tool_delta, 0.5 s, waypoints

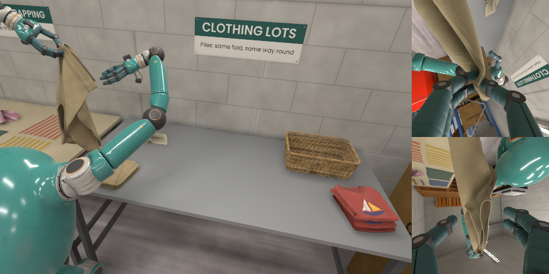R -412 329 1001, -88 34 -32, 34 -1 -94, 78, tips 0 -48 146, 12 47 146, -12 47 147. L -555 223 972, 77 62 15, 19 -45 87, 0, tips 0 5 145, 12 -11 147, -12 -11 146. Base. Camera 828, 2 52 85, 100 -4 0

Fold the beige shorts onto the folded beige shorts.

R499500508500500500501t500500500i500500500m500500500 L500500500500500500500t500476485i500522489m500519491 B500500500
